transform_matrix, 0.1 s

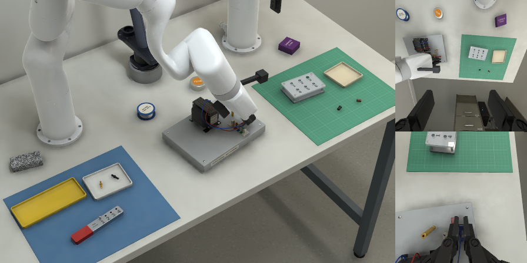R 388 66 73, 3 47 -88, 100 -6 0, 8. L 366 210 368, 0 0 -100, 0 100 0, 89. Camera 1336 -815 1281, -57 43 -70, 61 79 -1
right matrix: 0.053 0.998 0.030 0.388 0.880 -0.061 0.470 0.066 0.471 0.001 -0.882 0.073; gripper: 0.008
left matrix: -1.000 -0.001 0.000 0.366 -0.001 1.000 0.000 0.210 0.000 0.000 -1.000 0.368; gripper: 0.089

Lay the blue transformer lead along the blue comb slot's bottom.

right matrix: 0.054 0.998 0.031 0.388 0.880 -0.062 0.471 0.068 0.472 0.002 -0.882 0.067; gripper: 0.000
